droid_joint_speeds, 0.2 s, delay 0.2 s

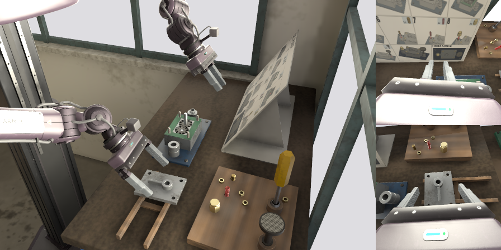R joints 33 22 -108 89 34 -53 -118, 393 35 877, 67 21 -71, 30 -95 0, 102. L joints 26 90 -92 120 21 -35 -93, 370 391 976, 65 11 -75, 17 -99 0, 24. Torso joints 931. Base. Camera 788 -380 1463, -46 66 -60, 82 58 0

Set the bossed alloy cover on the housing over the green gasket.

[-0.04, -0.06, 0.06, -0.17, -0.10, 0.09, 0.07, 0.08, 0.00, 0.00, 0.00, 0.00, -0.01, 0.00, 0.01, 0.78, 0.000, 0.000, 0.000, 0.00]
